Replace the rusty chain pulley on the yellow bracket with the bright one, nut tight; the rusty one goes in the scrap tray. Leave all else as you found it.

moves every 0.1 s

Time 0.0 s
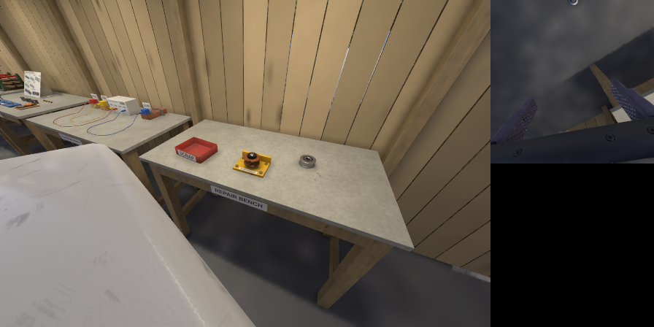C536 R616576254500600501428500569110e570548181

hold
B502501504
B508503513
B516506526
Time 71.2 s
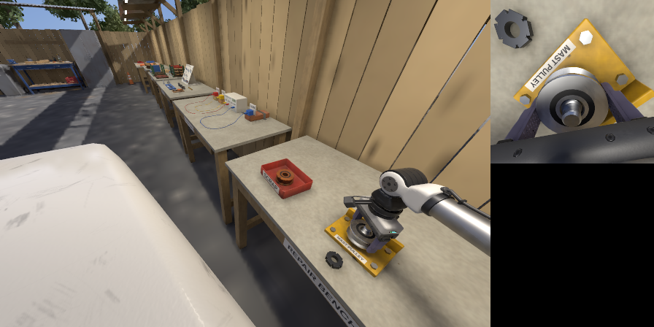C536 R593626324500600500501500600083e600563233

hold
hold
hold
hold
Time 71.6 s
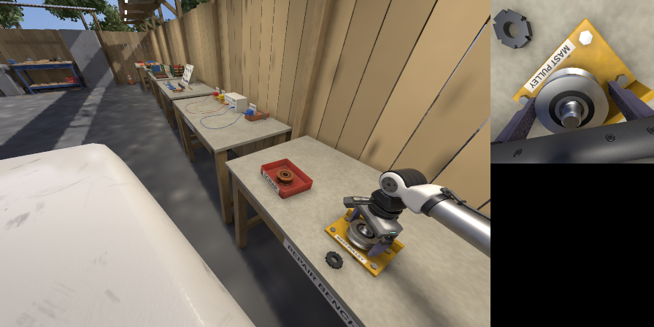C536 R593626324500600500501500600102e600563233

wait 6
R500501500
hold
hold
hold
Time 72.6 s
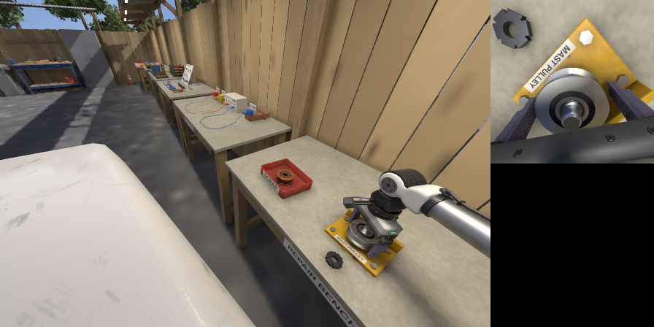C536 R593627324500600500501500600102e600563233

R500487499
R500474499
R500469500500495500500
R500472500500490500500e497488501
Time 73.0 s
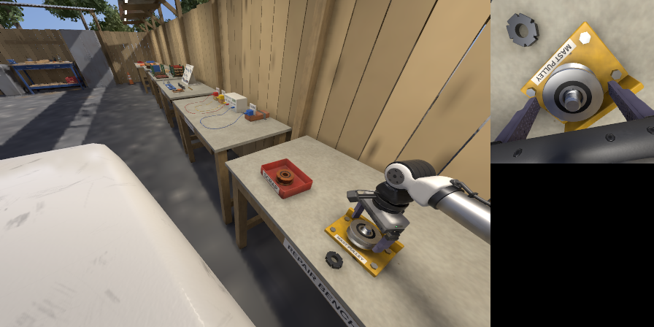C536 R593618324500600500498500600102e600560233

R499480500500486500500e498492500
R499487499500483500500e499496500
R498491499500481500500
R497492498499481500500
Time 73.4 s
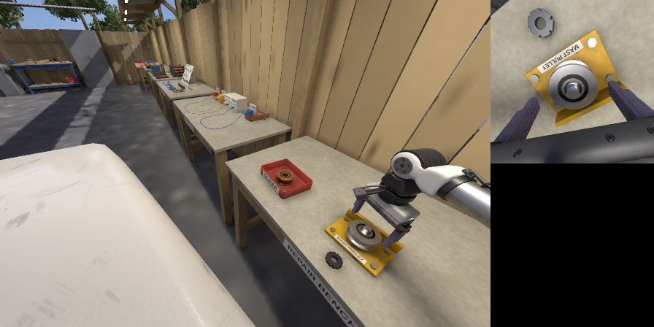C536 R593612323500600501478499598102e599558233

R496493498499481500500
R495494498500481500500
R494495497500482500500
R493496496500482500500
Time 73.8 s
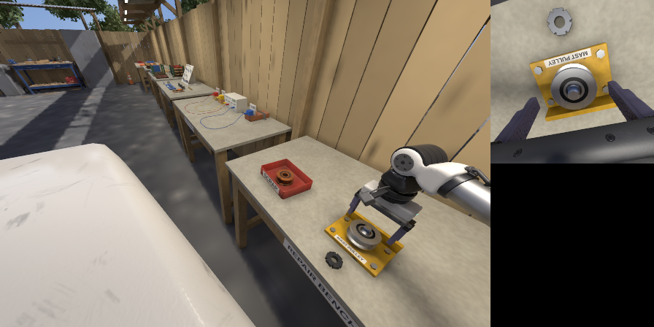C536 R591609322501600500449500586102e599560232

R492497495500481500500e500502495
R492498495500481500462e500502496
R491498495500482500500e500502497
R490499494499482500500e500502498
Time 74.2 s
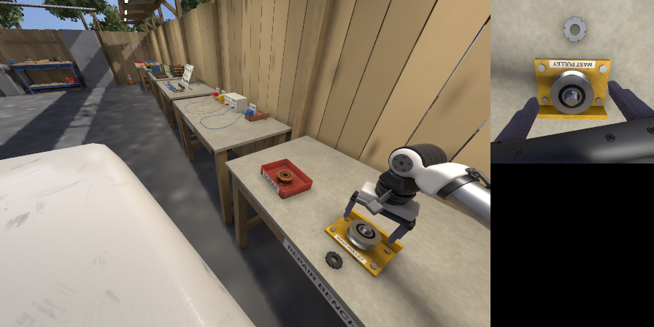C536 R587608320501600501427500568096e599561231

R489500494499481501500e501505496
R489500495500481501500e501506497
R490500495500481500500e501505497
R490500494500482500500
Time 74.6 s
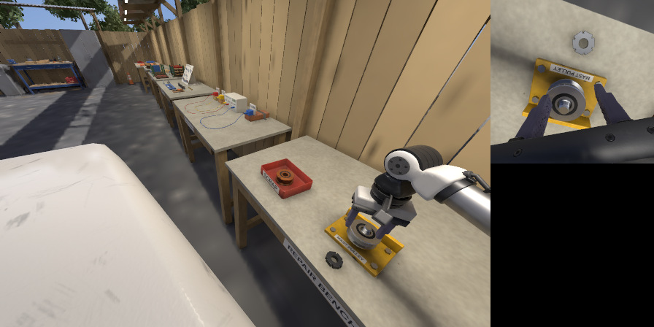C536 R583607318500600500411500545064e600563229

R489500494500482500500
R490500494500481500500
R490501494500481500500
R490502494499482500500
